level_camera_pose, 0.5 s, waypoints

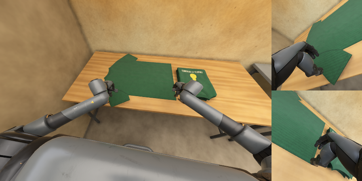R 311 586 404, -1 100 0, 16 1 99, 44, tips 17 17 123, 26 77 125, 6 78 124, -15 79 121. L -181 557 390, -1 100 0, 2 0 -100, 44, tips 17 -17 123, 26 -77 125, 6 -78 124, -15 -79 121. Base. Head 9 54. Camera 680, 0 81 58, 100 0 0
R578647351499600500516501599044t500500500i500500500m500500500r500500500 L455639347499600500502500400044t500500500i500500500m500500500r500500500 B500500500 E500500

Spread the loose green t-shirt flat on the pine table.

R578654351499600500516500599047t500498500i500502500m500501500 L457655341499600499510499400048t500503500i500498500m500499500
